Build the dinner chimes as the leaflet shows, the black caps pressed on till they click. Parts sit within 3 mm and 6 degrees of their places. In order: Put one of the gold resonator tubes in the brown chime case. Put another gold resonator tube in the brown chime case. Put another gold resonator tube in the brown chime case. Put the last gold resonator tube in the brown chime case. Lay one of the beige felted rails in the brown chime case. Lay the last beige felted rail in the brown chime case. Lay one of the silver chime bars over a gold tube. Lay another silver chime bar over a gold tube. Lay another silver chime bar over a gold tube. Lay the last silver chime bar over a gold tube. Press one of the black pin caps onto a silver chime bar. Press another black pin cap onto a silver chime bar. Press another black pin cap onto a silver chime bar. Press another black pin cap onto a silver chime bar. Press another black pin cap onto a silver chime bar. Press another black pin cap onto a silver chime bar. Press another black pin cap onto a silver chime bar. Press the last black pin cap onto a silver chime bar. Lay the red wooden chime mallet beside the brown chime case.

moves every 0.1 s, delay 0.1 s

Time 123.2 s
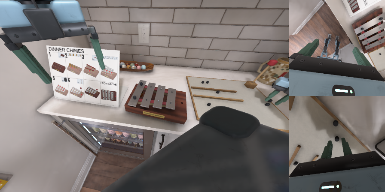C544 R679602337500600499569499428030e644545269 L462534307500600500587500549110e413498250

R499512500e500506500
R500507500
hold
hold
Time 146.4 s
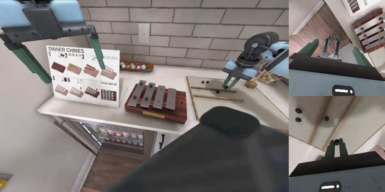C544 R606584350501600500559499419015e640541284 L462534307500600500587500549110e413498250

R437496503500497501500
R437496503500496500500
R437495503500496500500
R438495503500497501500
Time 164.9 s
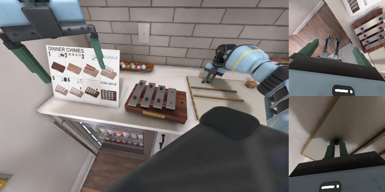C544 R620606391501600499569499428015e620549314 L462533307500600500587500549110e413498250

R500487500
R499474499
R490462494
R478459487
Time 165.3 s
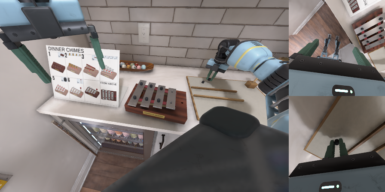C544 R618596390501600499569499428015e621547313 L462533307500600500587500549110e413498250

R464470479
R453484473500500500500
R447491470
R446492469
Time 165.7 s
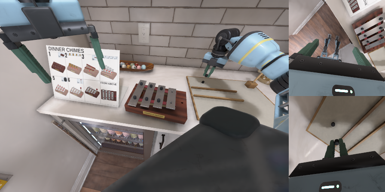C544 R598586380502600500569499428015e625545309 L462533307500600500587500549110e413498250

R446492470
R446493470
R445493470
R446493470e488498513
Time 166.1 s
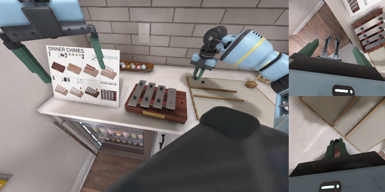C544 R575582367501600501569499428015e623545311 L462533307500600500587500549110e413498250

R446492470
R447492470
R454494474
R463495480
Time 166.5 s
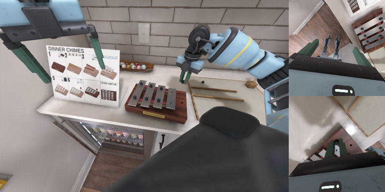C544 R552579355501600500569500428015e616545318 L462533307500600500587500549110e413498250

R472501485
R480507489
R488513493
R494515497
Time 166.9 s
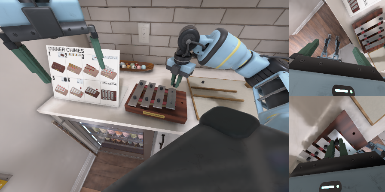C544 R542582350501600500569499428015e611547322 L462533307500600500587500549110e413498250

R498510499
hold
R500500500
hold
hold
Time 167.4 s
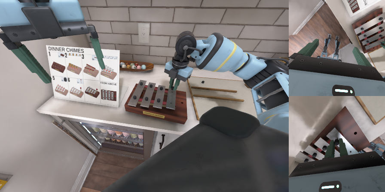C544 R542584350501600500569499428015e611547322 L462533307500600500587500549110e413498250

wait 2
R500503500
R500506499
R501507499
R501507500
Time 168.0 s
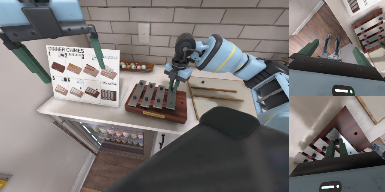C544 R542586350501600500569499428015e611548322 L462533307500600500587500549110e413498250

R500507501
R500507500
R500508500
R500508500
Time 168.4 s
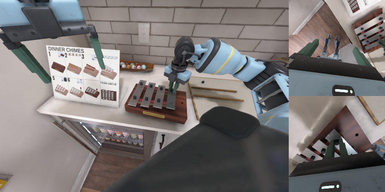C544 R542589350501600500569500428015e612549321 L462533307500600500587500549110e413498250

R500508500
R500506500
R500502500
R500498500
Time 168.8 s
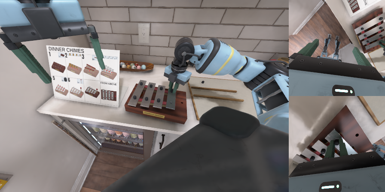C544 R542589350501600500569500428015e612549321 L462534307500600500587500549110e413498250

R500497500
hold
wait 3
R500500500
hold
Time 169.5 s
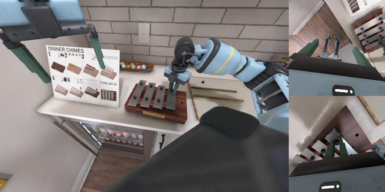C544 R542589350501600500569499428015e612549321 L462533307500600500587500549110e413498249

hold
hold
R500500500500500500510
R500500500500500500509
hold
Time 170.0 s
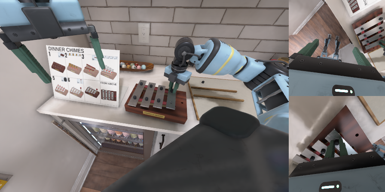C544 R542589350501600500569500428024e612549321 L462533307500600500587500549110e413498250

hold
R501495500
R504481502
R513474509500499500506
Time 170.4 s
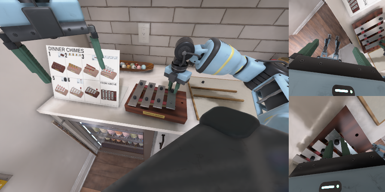C544 R542587350501600500569499428024e612548321 L462533307500600500587500549110e413498250

R531484520500495500500
R546496529500492500500
R553505533500489500500
R553509534500487500500
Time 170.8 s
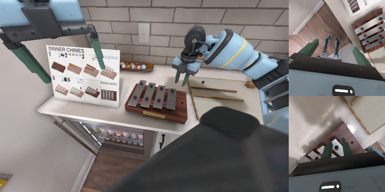C544 R558581359500600500575500434030e619546315 L462533307500600500587500549110e413498250

R553510534500486500500
R553509534501486499500
R553509534501487499500
R553509534501487500500
